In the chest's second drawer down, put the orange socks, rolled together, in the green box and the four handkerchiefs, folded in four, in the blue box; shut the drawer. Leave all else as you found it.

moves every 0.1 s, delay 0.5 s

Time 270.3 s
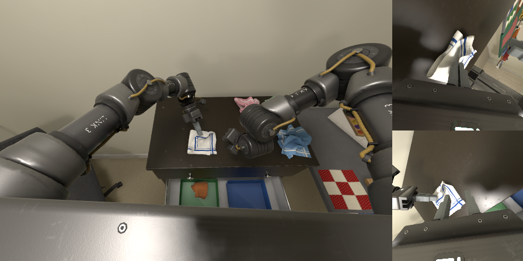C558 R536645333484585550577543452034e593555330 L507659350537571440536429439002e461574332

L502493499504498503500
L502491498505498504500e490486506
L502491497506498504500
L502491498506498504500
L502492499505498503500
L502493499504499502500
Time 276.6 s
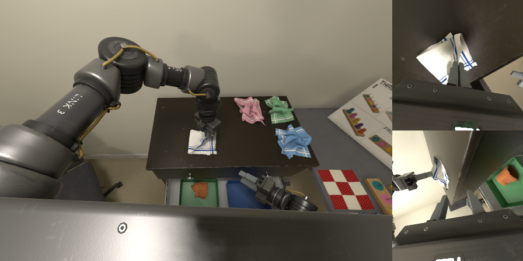C558 R549659299432541561531591473046e649598248 L515653344507599492569489429002e457556336

R501503497501500502500 L501501498503499503500
R501503497 L502501498503498503500
R501502497501500501500 L502502498503499503500
R501502498 L502502498503499503500
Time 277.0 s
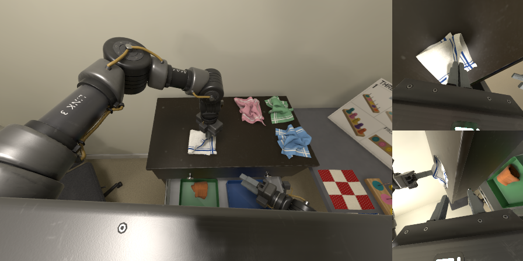C558 R549661297431537562528593476046e648599246 L516653343504600495570494429002e460556335

L502502498503499503500
L502502497504498503500
L502503497505498504500
L502503497505498505500
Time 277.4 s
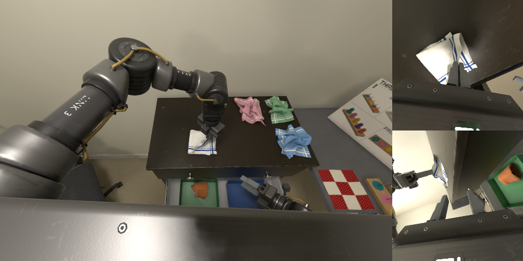C558 R550662295430535562526594477046e647600245 L517654342500600499572500430002e464556334

L503505497505498507500
L504506496506498507500
L504507496506498507500
L503507496506498506500
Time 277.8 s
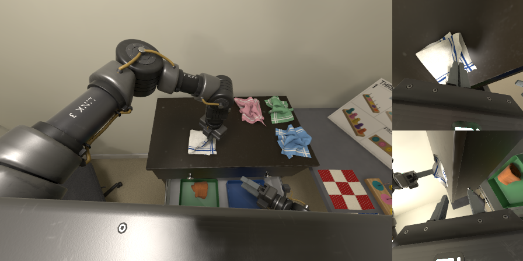C558 R550662295430535562526594477046e648600245 L518655341494600505573508432002e468556333

L502507496506498506500e520511489
L503506496506498506500e518515488
L503504498505498505500e512521490
L502503498504499504500e506524492
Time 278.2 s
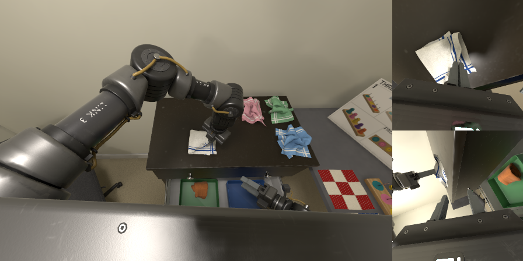C558 R550662295430535562526594477046e647600245 L519657340485598512574519435002e477558329

L500503498
hold
hold
hold
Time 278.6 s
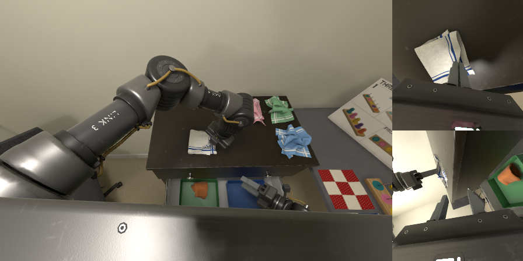C558 R550662295430535562526594477046e647600245 L520659339478596518574528439002e484563325

hold
L500500500502497500500
L501500500504495499500
L501500499507493497500
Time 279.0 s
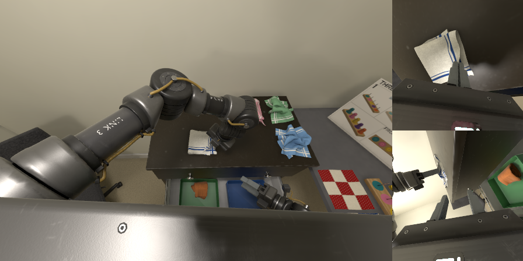C558 R550662295430535562526594477046e648600245 L520660338476595520573531439002e484567324

L501500499509492496500
L500500500509491496500
L500500500506494497500
hold
L500500500501499500500
